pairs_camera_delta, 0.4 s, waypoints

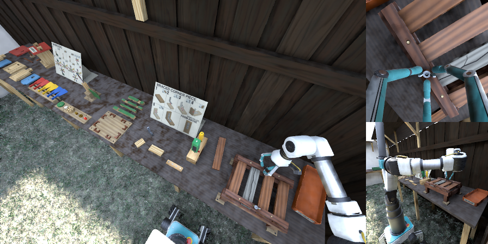R 465 262 827, 1 57 82, -100 1 0, 26, tips 0 -19 200, 16 10 200, -18 10 200. Base. Camera 988, -1 -57 -82

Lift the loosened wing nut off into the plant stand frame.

position x=+0 y=+2 z=+2 rotation rx=+0.0 ry=+0.8 rz=+1.3 grip=-26 thumb thumb_x=+0 thumb_y=+11 thumb_z=-3 index index_x=-12 index_y=-8 index_z=-3 middle middle_x=+12 middle_y=-7 middle_z=-3 | base forward=+0 left=+0 turn_left=+0.0
